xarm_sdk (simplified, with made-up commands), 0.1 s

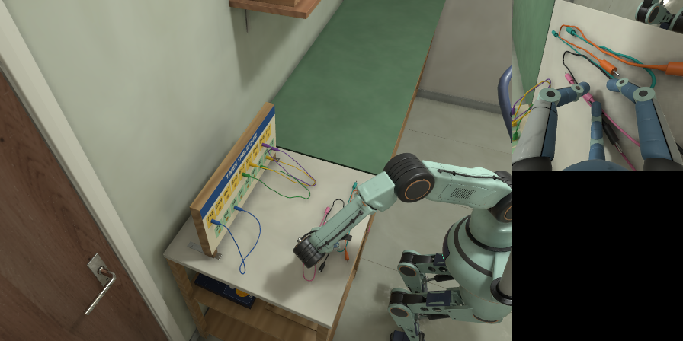R 426 189 23, -3 -76 -65, 3 65 -76, 33, tips 0 -22 147, 23 10 148, -23 11 148. Base. Camera 259 963 1198, 33 -59 -73, -90 -43 -6
arm.set_servo_cartesian([425.9, 188.8, 22.7, -130.5, 0.2, 177.3])
arm.set_gripper_position(195)
arm.move_thumb(0.0, -22.0, 146.5)
arm.move_index(23.4, 10.4, 148.0)
arm.move_middle(-22.9, 10.8, 147.9)
base.move(0.0, 0.0, 0.0)

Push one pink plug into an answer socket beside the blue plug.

arm.set_servo_cartesian([425.7, 183.8, 16.0, -129.9, 0.0, 177.3])
arm.set_gripper_position(199)
arm.move_thumb(0.0, -22.1, 146.5)
arm.move_index(18.8, 16.7, 148.0)
arm.move_middle(-19.9, 16.8, 148.9)
base.move(0.2, 0.0, 0.0)
